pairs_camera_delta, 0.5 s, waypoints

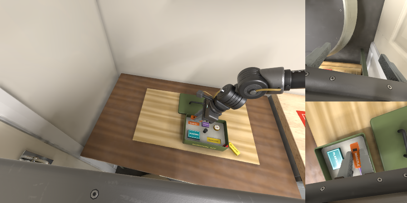R 219 78 665, -33 46 83, 29 -78 55, 17. L -270 642 886, 1 50 87, -94 -28 17, 110. Camera 1518, 0 -57 -82

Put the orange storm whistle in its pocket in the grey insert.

R: position x=+7 y=+8 z=+8 rotation rx=+0.0 ry=-2.9 rz=-4.1 grip=-3 | L: position x=+0 y=+0 z=+0 rotation rx=+0.0 ry=+0.0 rz=+0.0
